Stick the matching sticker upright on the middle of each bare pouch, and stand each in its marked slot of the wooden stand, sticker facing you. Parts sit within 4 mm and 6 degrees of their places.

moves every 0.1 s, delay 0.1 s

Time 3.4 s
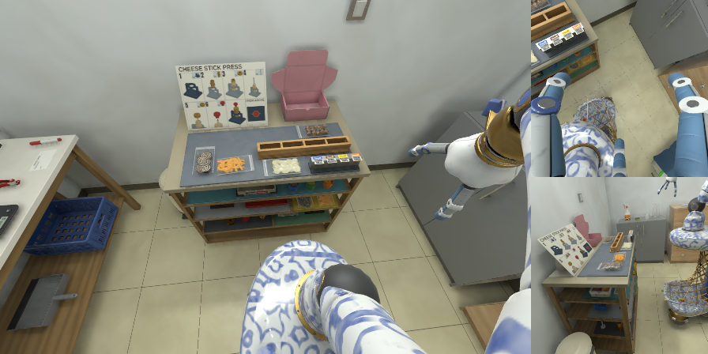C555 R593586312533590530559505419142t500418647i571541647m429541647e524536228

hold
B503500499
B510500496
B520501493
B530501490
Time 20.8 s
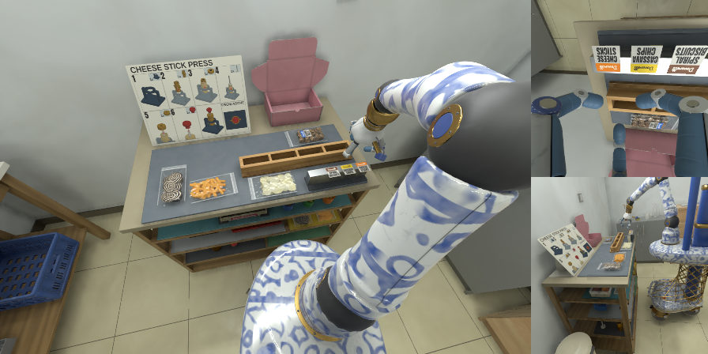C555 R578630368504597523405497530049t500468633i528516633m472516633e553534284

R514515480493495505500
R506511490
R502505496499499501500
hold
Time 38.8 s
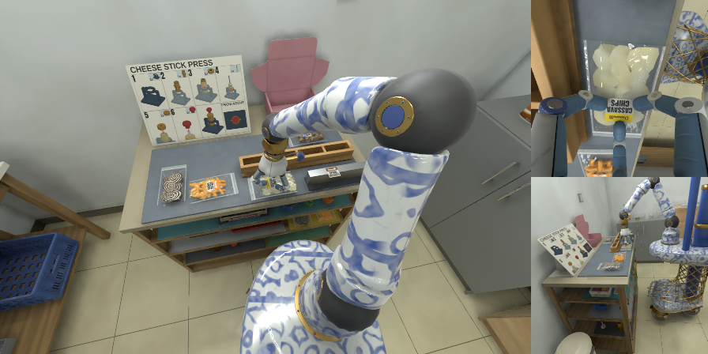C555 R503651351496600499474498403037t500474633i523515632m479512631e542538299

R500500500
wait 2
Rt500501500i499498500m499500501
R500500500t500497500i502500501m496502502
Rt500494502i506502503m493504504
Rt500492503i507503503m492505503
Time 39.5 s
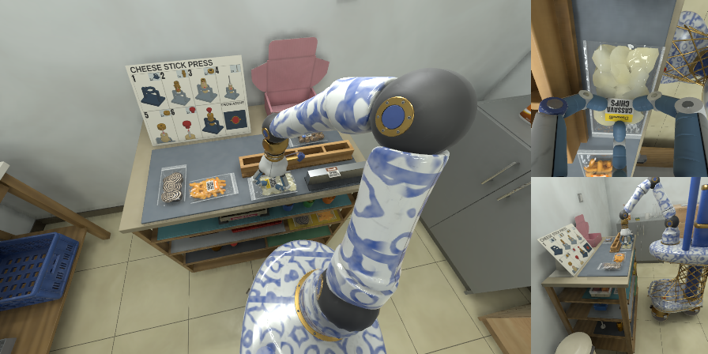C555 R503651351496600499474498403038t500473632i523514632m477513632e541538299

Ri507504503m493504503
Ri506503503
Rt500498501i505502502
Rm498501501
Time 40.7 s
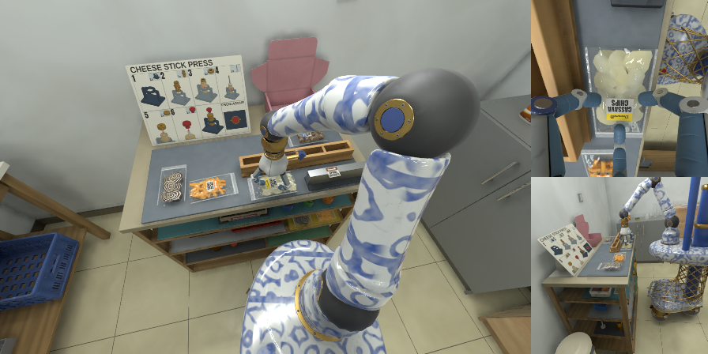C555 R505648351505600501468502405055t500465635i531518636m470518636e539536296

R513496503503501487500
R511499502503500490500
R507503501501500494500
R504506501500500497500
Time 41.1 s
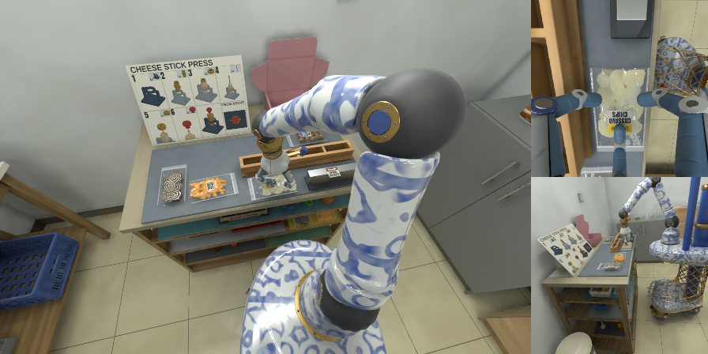C555 R510648352519598503468509406054t500465635i530517636m470518636e536537297

R502505501
R501502500
R501498500m500499500
R501493500
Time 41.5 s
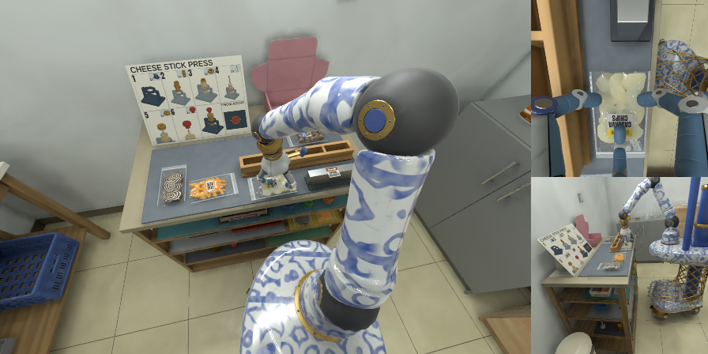C555 R511648352520598503468510406053t500465635i530517636m470518636e536537297

R500488500
R500485500
R500488500
hold
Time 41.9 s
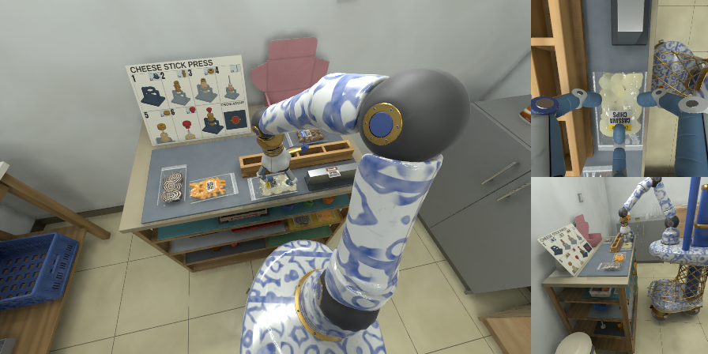C555 R511643352520598504468510406053t500465635i530517636m470517636e536535294

hold
hold
R502489499502503501500t500502499
R505479499505507504500t500503499i496498499m503498499
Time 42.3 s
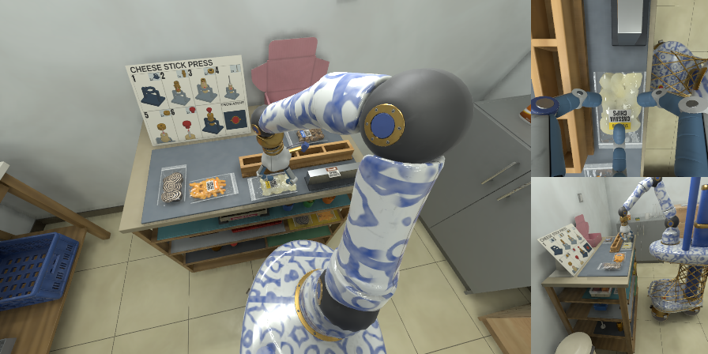C555 R511642352519598504467510406053t500466635i530517636m470517636e536535292

R511474499511513510500t500502499i498499498m502499498
R518476499517518516500t500501500i498499499m502499499
R525480498520523519500t500501499i498499499m502499499
R530484498519527520500t500500499i501500499m500501499
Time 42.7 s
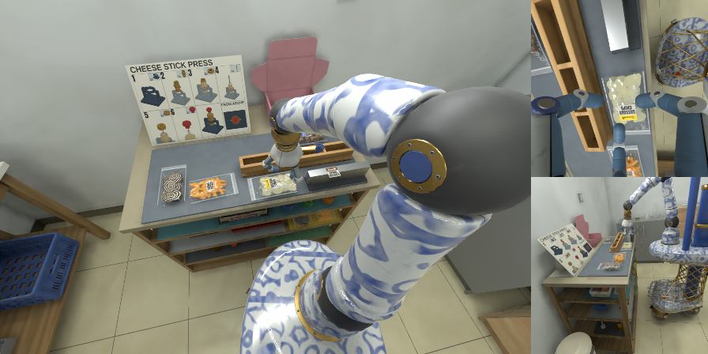C555 R517632353503597523443520421048t500468634i527516634m472516634e535529271

R535489501515532517500t500501500i499499499m502499499
R537492502509536514500t500500499i501501499m499501499
R538496502503539512500
R538499502498539510500
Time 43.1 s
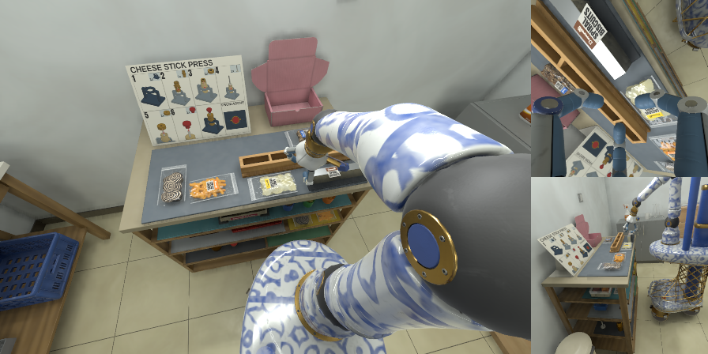C555 R530628354498593537412515455047t500468633i527516633m473516633e532529260

R539501503492538509500
R539503504488537509500
R538506504486532509500
R534510503487527508500
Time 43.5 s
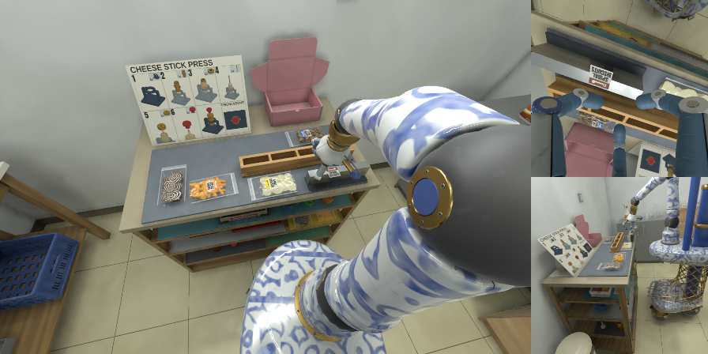C555 R547629354502597525400500507049t500468633i528517633m472516633e535529266

R525513502491518507500
R516514501496511504500
R507509500499505501500
R502504500500502500500
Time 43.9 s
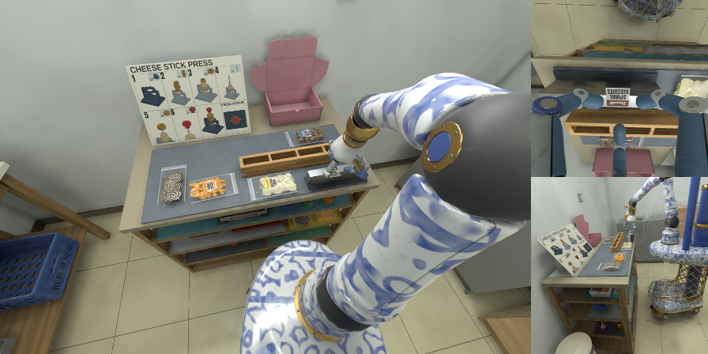C555 R556635355498599514405493531049t500468633i528517633m472516633e544530277

hold
hold
R500505501
R499510503
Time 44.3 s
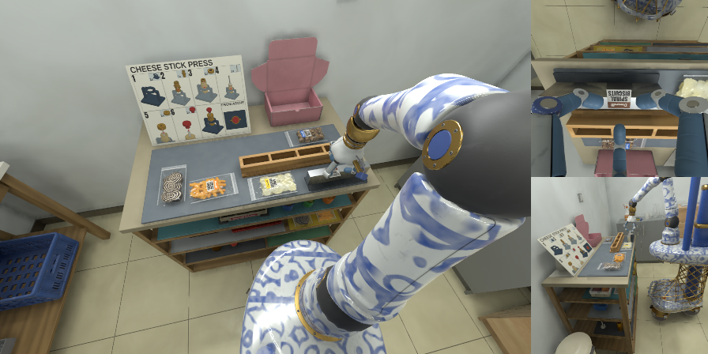C555 R556636355498599514405493531049t500468633i528517633m472516633e544531278

R499511503
R500510502
R500508501
R500507501
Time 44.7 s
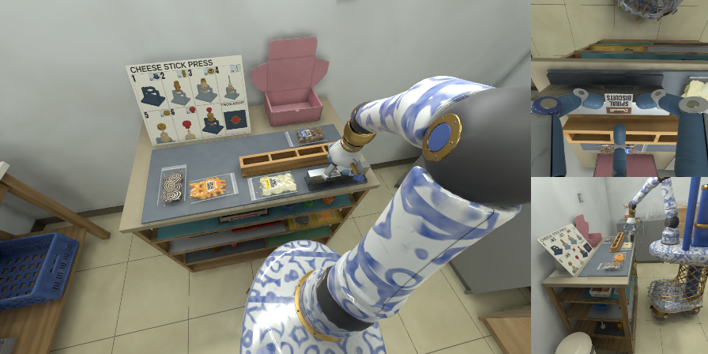C555 R556640356498599514405493531049t500468633i528517633m472516633e546531280

R500505500
R500504500
hold
hold
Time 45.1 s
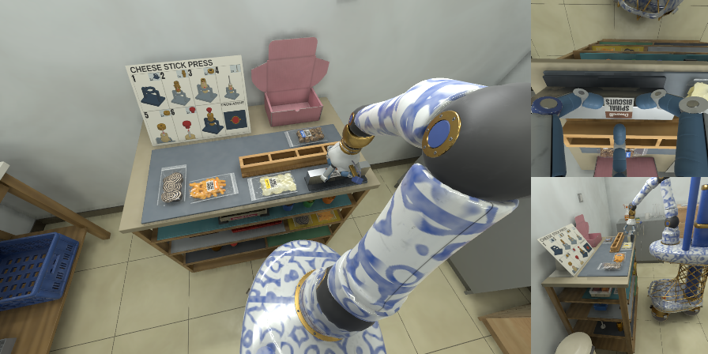C555 R556642356498599514405493531049t500468633i528517633m472516633e547532281

hold
R501500500500501501500
R501501500
hold
hold
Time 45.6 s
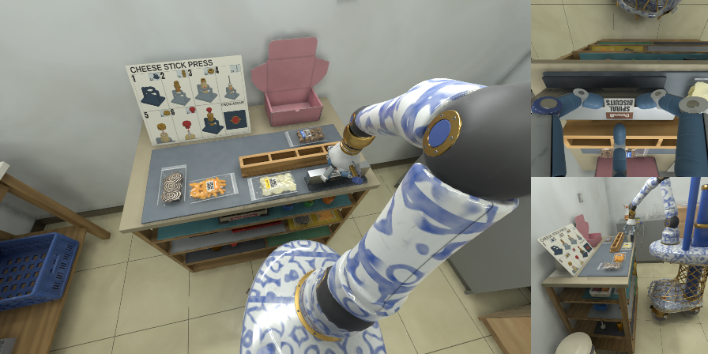C555 R556642356497599515406492532049t500468633i528517633m472516633e547532282

hold
Rt500504500i496497500m504497500
hold
hold
Rt500497500i499500499m501500499
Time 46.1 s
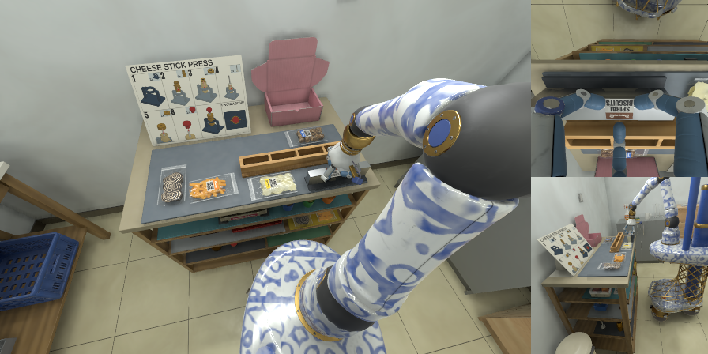C555 R556642356497599515406492532041t500471633i525514633m476514633e547532282

Rt500499500i497498498m502499498
hold
Rt500504499i496497499m504498499
Rt500503499
Ri496498499m503498500
Ri497498499
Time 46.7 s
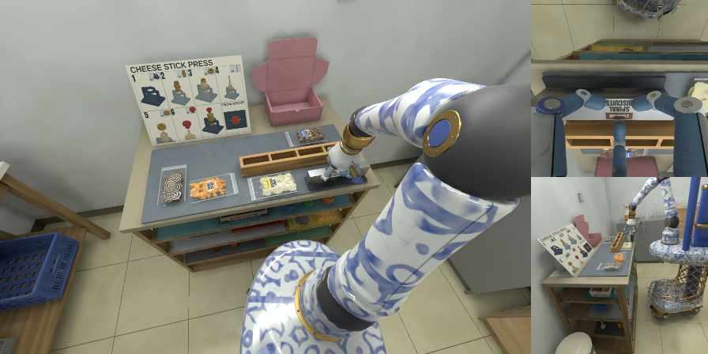C555 R556642356497599514406492532037t500471633i523514632m479512631e547532282

Rt500502499
R496493500
R491484500
R477479499501500499500i499498499m499501500
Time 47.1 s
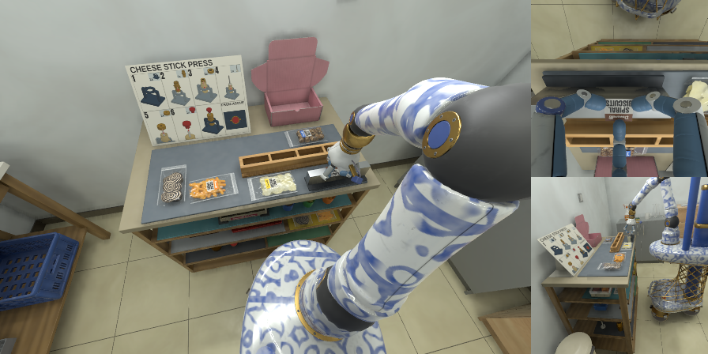C555 R554639356497599515406492532035t500472632i522514632m480511631e545531280

R463479498503500499500i499499500m499501501
R449482498505500500500t500501500i500499500m498501501
R442485498507500501500
R438490498508500502500
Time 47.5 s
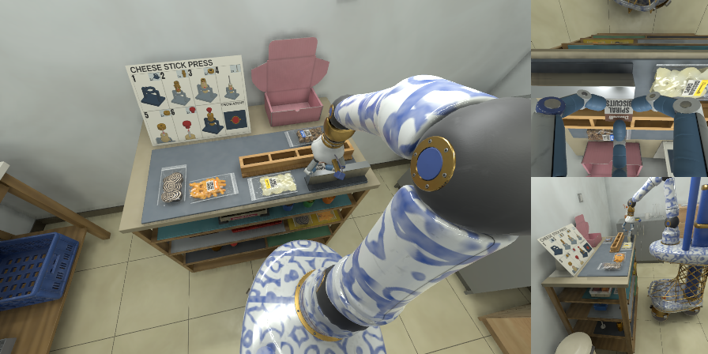C555 R535631356498598521406491532036t500472632i522514632m479512632e537529271

R436493498510500504500m499501500
R437496498509499507500
R436497498508499509500
R436498498505499509500
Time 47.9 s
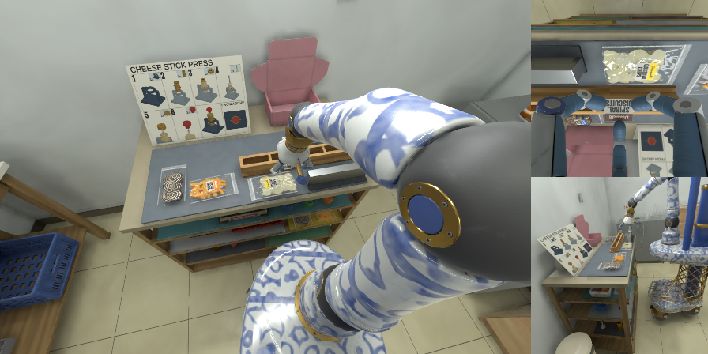C555 R508629355491594533407480530037t500472633i522513632m478513632e533529266

R436498498502499508500
R435499499499498508500
R435501500498498507500
R435502500498499506500
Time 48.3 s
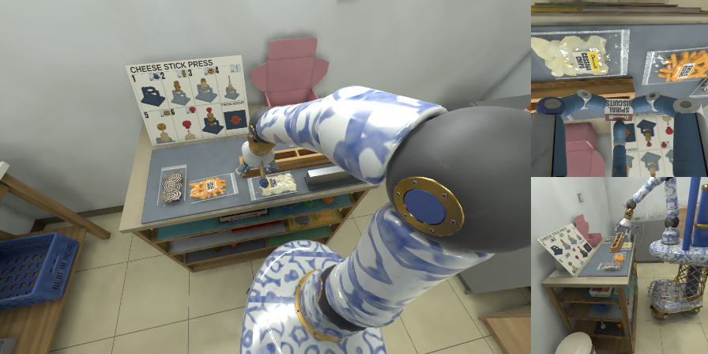C555 R481628354481593533408471528037t500472633i522513632m478513632e533530274

R435502500497499505500
R435502499494499502500
R435504500492499499500
R434506501490500495500
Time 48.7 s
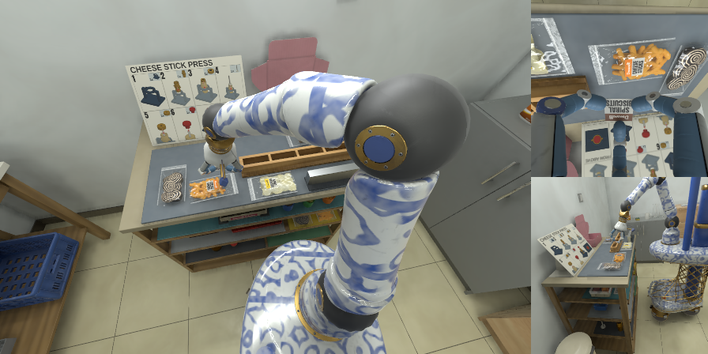C555 R454629353479595525409472530037t500472633i522513632m478513632e526535293

R434507501489500492500
R435511500489500490500
R436514500490500489500
R443520499492500491500
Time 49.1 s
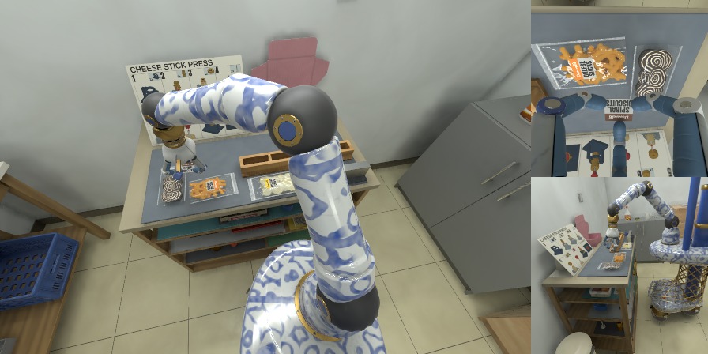C555 R428634353493599508406491533037t500472633i522513632m478513632e503554311

R455524499495500494500
R471523499498500497500
R483521500499500499500
R494513501
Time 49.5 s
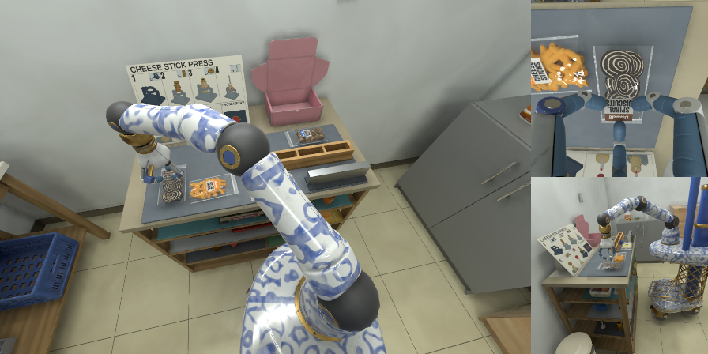C555 R415644352500600502406500534037t500472633i522513632m478513632e487571314

hold
hold
hold
hold
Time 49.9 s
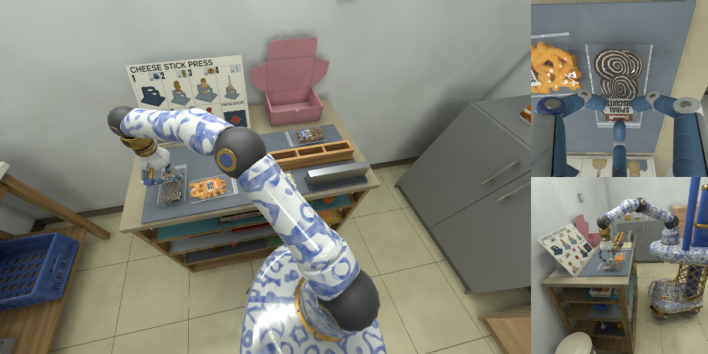C555 R414645352500600502406499534037t500472633i522513632m478513632e486571314

hold
R500507499
R501513498501499500500
R501514498
R500510498
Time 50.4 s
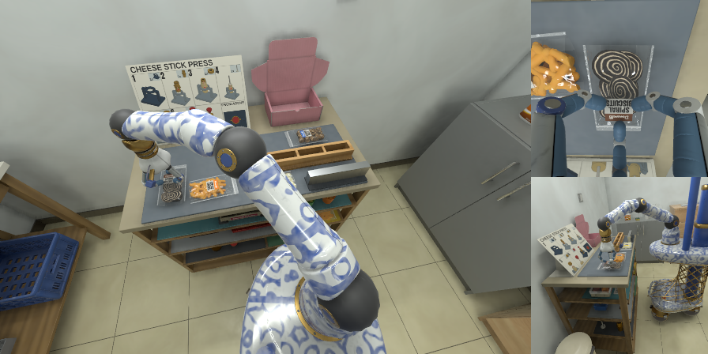C555 R414648352500600503406499533037t500472633i522513632m478513632e487571314

R500507499
R500504500
Ri499498500m501499500
hold
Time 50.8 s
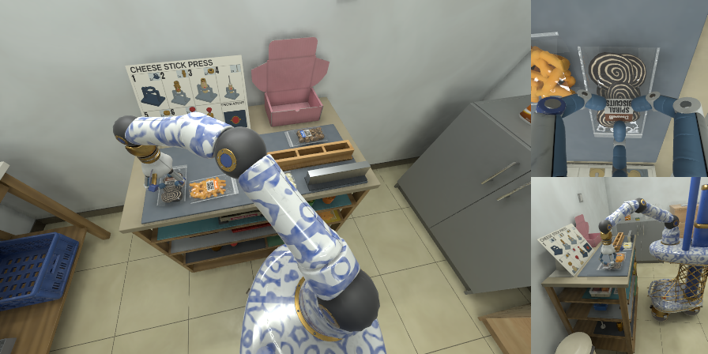C555 R414651351500600503406499533037t500472633i522513632m478513632e486572315

R500500500
hold
Ri499499500
Rt500499501i501500501m498501502
Rt500497502i505502502m494503503
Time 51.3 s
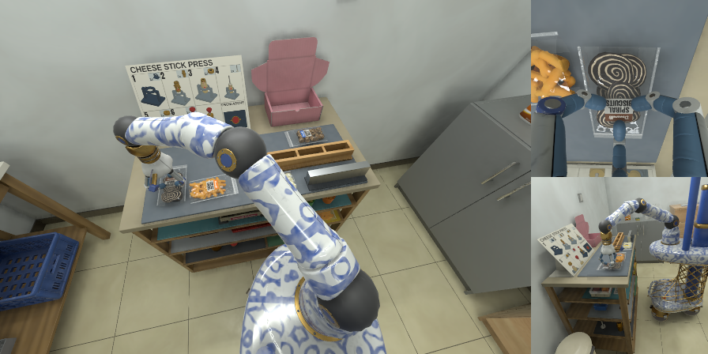C555 R414651351500600503406499533037t500472633i522513633m479512632e486572315

Rt500494502i507504502m492505503
Ri508504503m492505503
Rt500495501i508504502m495503501
Ri506503502
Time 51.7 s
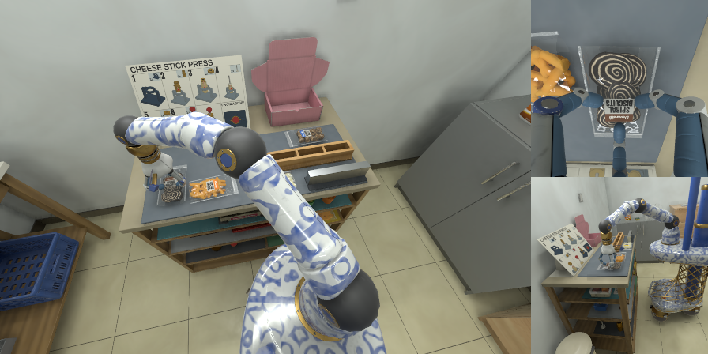C555 R414651351500600503406499533051t500466634i529517635m471517635e486572315

Ri505502501
Rt500499500
R501500500i502501501
R501499500t500499501i500501501m499501501
R501498500i499500500
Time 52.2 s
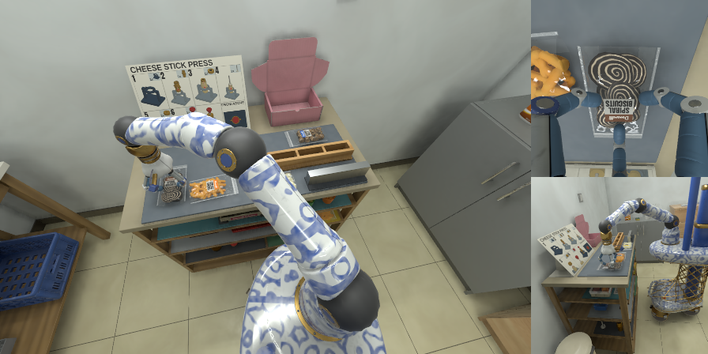C555 R414651351500600503406499533056t500465634i533519636m470517635e487572315

R501497499t500500501
R501493496496500500500t500501500i498499499
R502490492491501499500t500501500i498499499m500500499
R502491488487501498500
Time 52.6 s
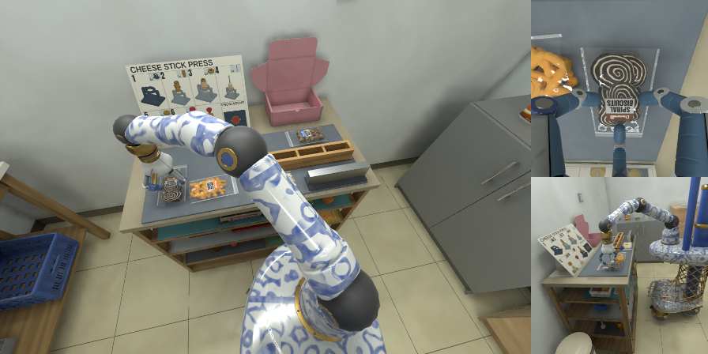C555 R415649350500600500406500533055t500465635i532518636m470518636e487572315

R503495486486501497500
R503499488489500498500i499499500
R502502491492500498500
R501504494495500499500
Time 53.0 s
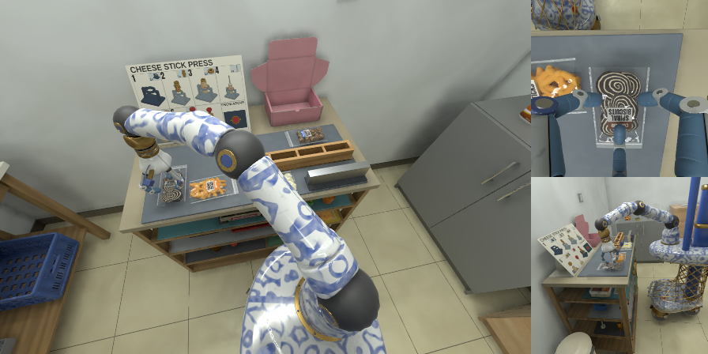C555 R416647345502598483406508533054t500465636i530518635m470518635e485577317

R500506497
R501504499
Rm500500501
R500496499
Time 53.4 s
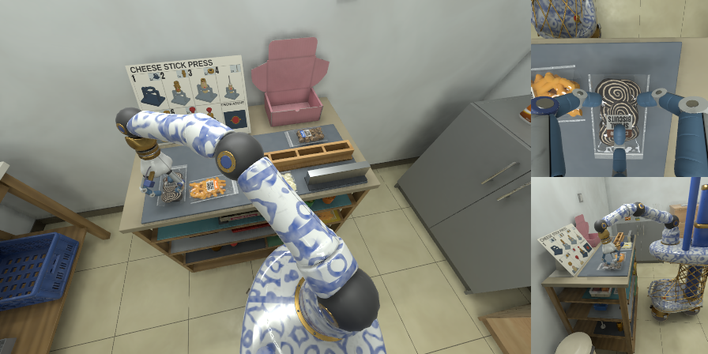C555 R416649344503598480406510533053t500465636i530517635m470518635e485578318

R500492499
R500487500m500499501
R500485500m500499500
R500489500
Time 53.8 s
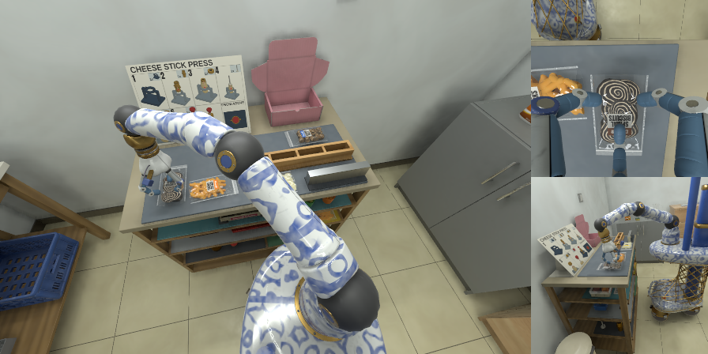C555 R416645343503598480406510533054t500465636i530517635m470517636e485576317

hold
hold
hold
R504490501501502500500t500498502i502502503m498502503
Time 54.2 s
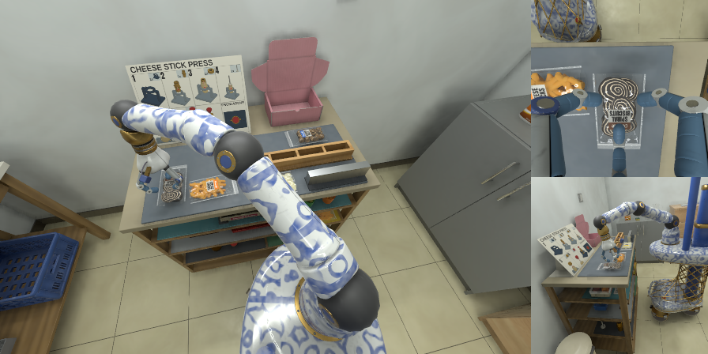C555 R416643343503598480406510533053t500465636i530517635m470517636e485576317

R510479503502505500500t500492509i506504509m493504509
R525473507506511503500t500487510i509505509m491506509
R539473511511517507500t500484508i514508508m486508507e556441492
R552477513516523512500t500484504i514508504m486508504e570431477
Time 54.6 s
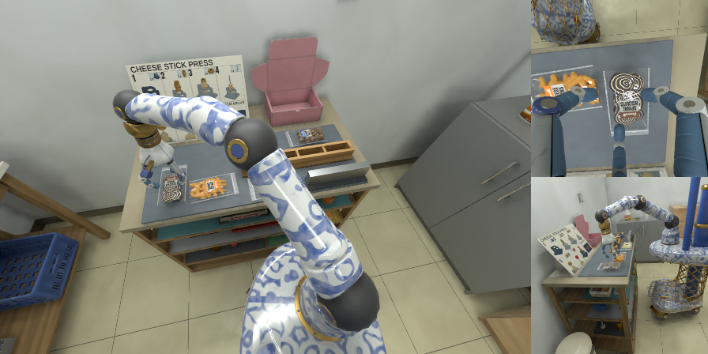C555 R425634346496599489412502547076t500453645i539523645m460523645e498561315

R557483513520527515500t500489501m490506502e569433459
R560490512519530516500e558444446
R560493513516532516500
R561496515510534514500
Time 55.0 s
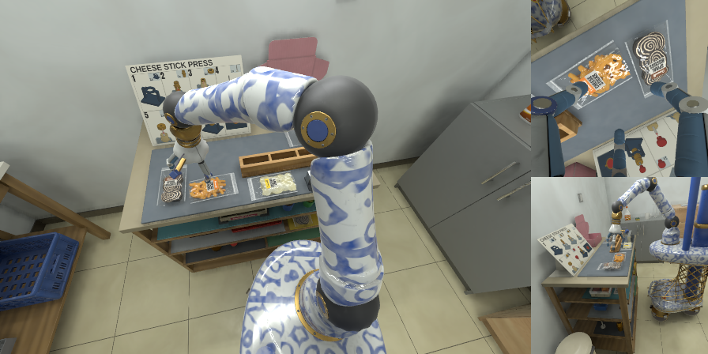C555 R448628353477595521442469575099t500442647i549529647m451529647e523537295

R562497516503536511500
R562498517498537509500
R561499518495537508500
R561500518492537506500
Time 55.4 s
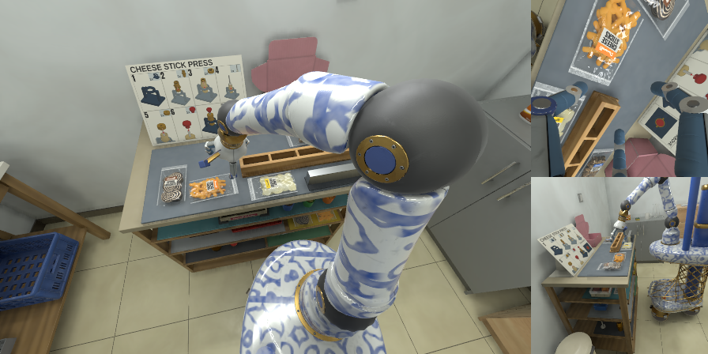C555 R470627360477591533486463592099t500442647i550529647m450529647e529532283

R562500519490537504500
R561500520485536500500
R560501520481534497500
R561503521480532496500
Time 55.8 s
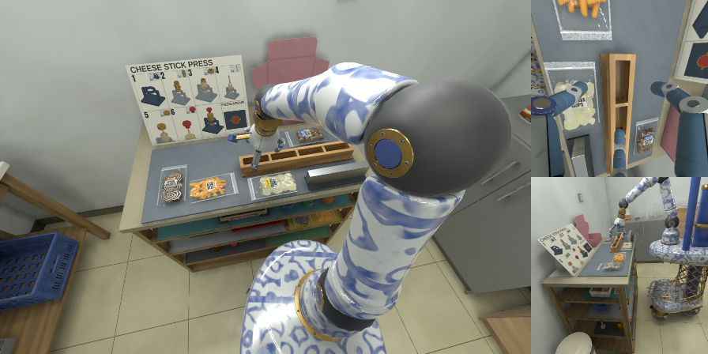C555 R500628368491597522542483589099t500442647i550529647m450529647e533532286

R560504520481529495500
R555505518485525496500
R547507516490519497500
R533508510495511499500
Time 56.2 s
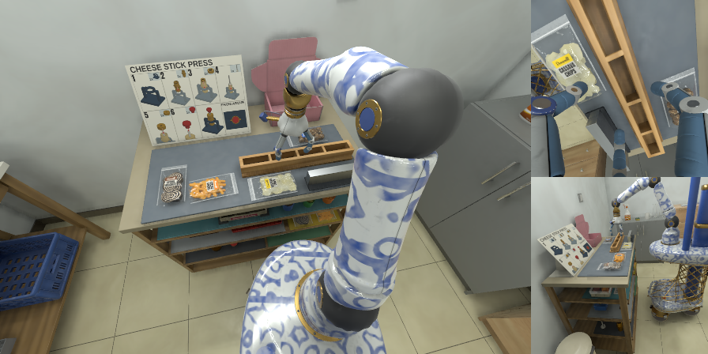C555 R523630375499600502571499571099t500442647i550529647m450529647e537538299

R521508506498506499500
R510505503
R503502501
R500501500500500500500
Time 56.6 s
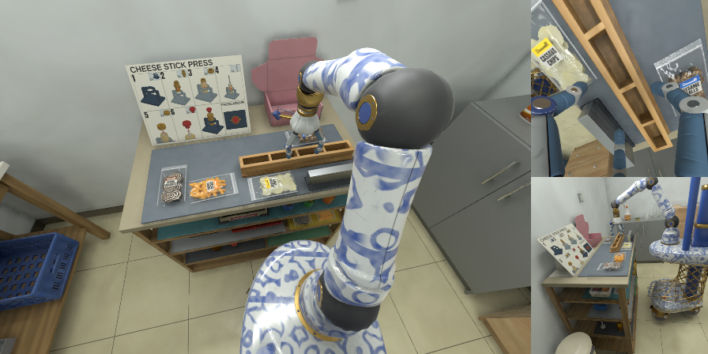C555 R529632377500600500575500567099t500442647i550529647m450529647e538539301

hold
R500501500
R500507501
R500515502
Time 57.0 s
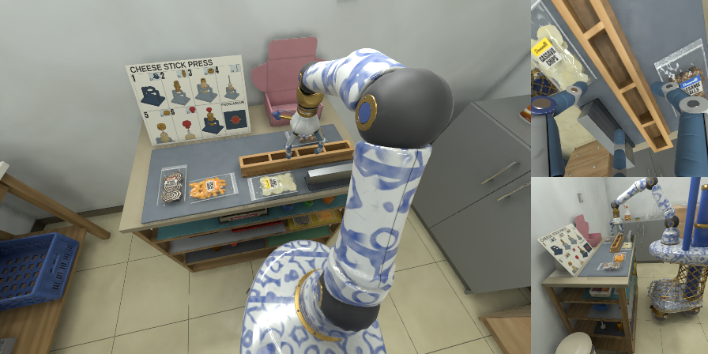C555 R529634377500600500575500566099t500442647i550529647m450529647e538539302

R500521502
R500523501
R500524500
R500523500
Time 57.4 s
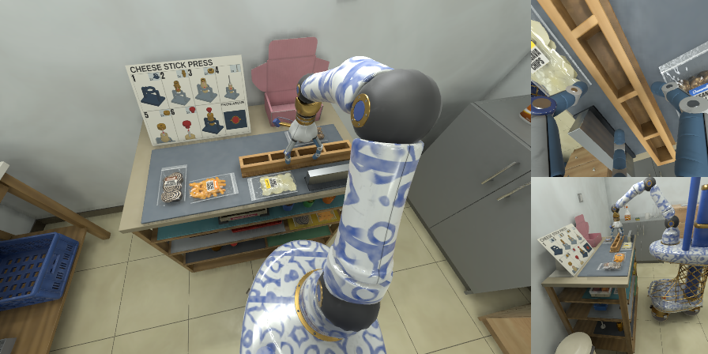C555 R529643377500600500575500566099t500442647i550529647m450529647e538542306

R500520500
R500515500
R500508500
hold
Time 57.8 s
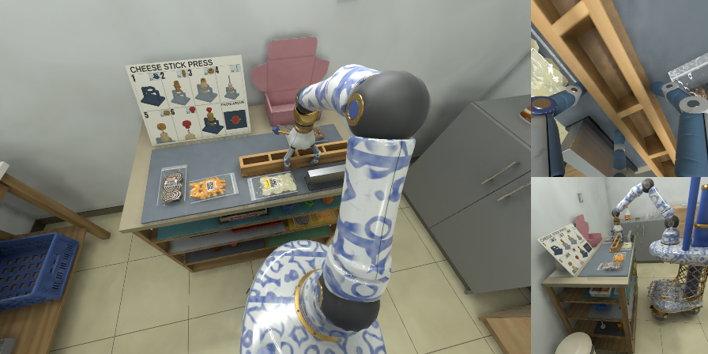C555 R528650378500600500575500566099t500442647i550529647m450529647e538544309

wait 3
Rt500505500i498499500m501499500
Rt500510500i493496500m506496500
Rt500513500i490494500m509495500
Rt500509500i490494499m510495499
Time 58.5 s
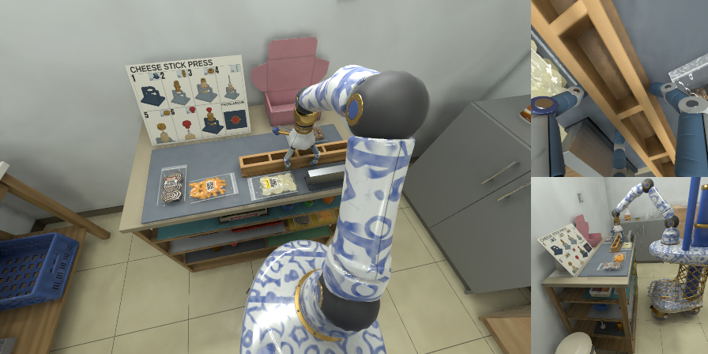C555 R528650378500600500575500566086t500451647i544526647m455526647e538544309

Rt500509496i490494495m510494496
R500500499t500510492i501500500m510494491
Rt500511488m511494488
Rt500513495i485491499m511495498
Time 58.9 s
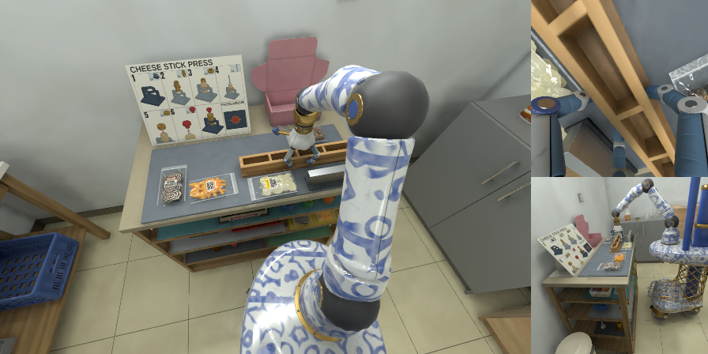C555 R528650377500600500575500566070t500460641i543525645m465519641e538544309

Rt500513501i468481491m517492499
Rt500517501i458475483m524489497
Rt500516498m524491493
Rt500516495i460476483m521497493
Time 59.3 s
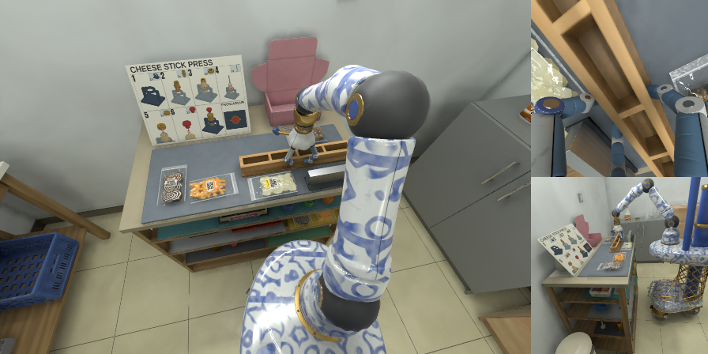C555 R528650377500600500575500567056t500467642i542525646m475509641e538543309

Ri463477486m518503495
Ri464476486m518505495
hold
R500499500i464475485m519506494
R501491500
R501479500t500513496i464474485m519507495
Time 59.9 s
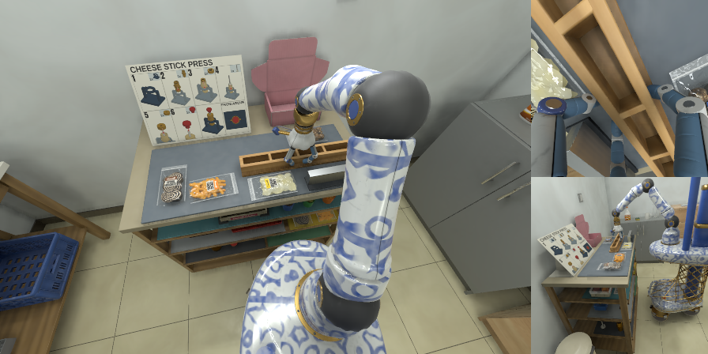C555 R529649377500600499575500566056t500469642i543525646m476510641e538543308

R500465501501500500500
R500455499t500515494i461478486m518492490
R503453492501496500500
R505457486501491500500
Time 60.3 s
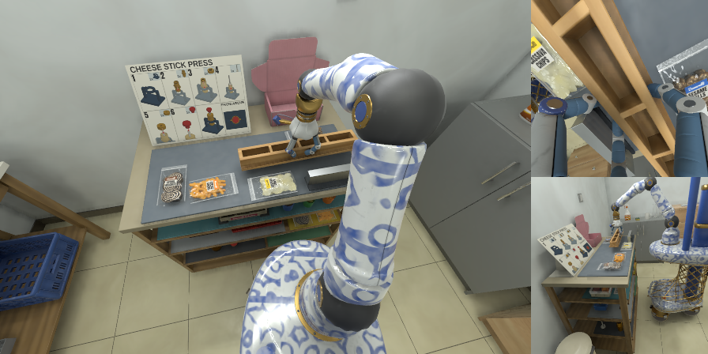C555 R529633376500600500573500568053t500471642i543526647m477507640e538539300

R505473487500482500500i462477486m518498493
R504488494499473500500t500509496i467476488m516505496
R504498500499468500500t500507497i471475489m515508497
R504499502500467500500t500506498i472477491m513510498e509501503
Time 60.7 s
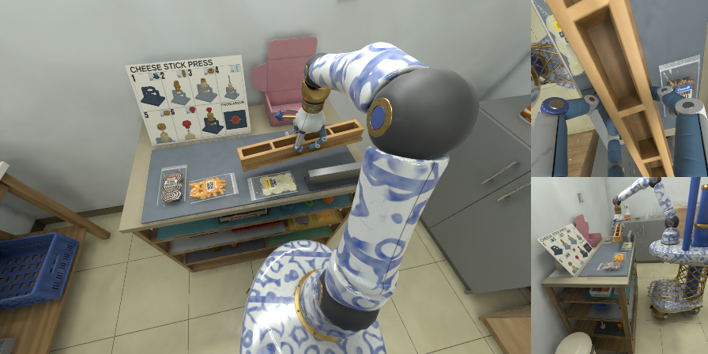C555 R531626373500600500551500586051t500473641i541527647m477503639e539536296

R503498502500468500500t500504498i473478491m512510498
R503498503500468499500t500504499i473480492m511510499
R502498503500467499500i471481491
R502498503499467500500i470481491m511509498
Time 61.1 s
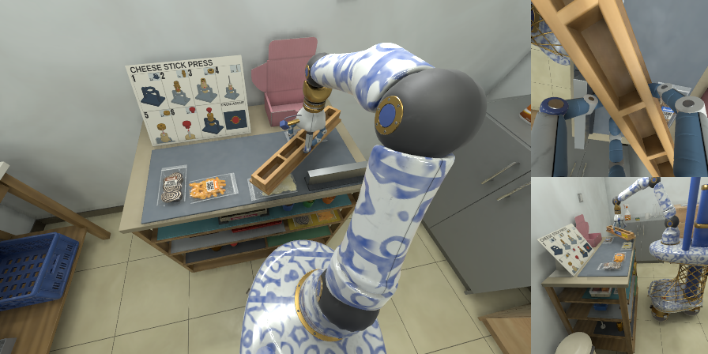C555 R532626374501600501507499600052t500472641i544524647m478505640e542537297

R501498503499468501500t500505498
R501498504500468500500m512509497
R501498504500468500500
R500498504500467500500
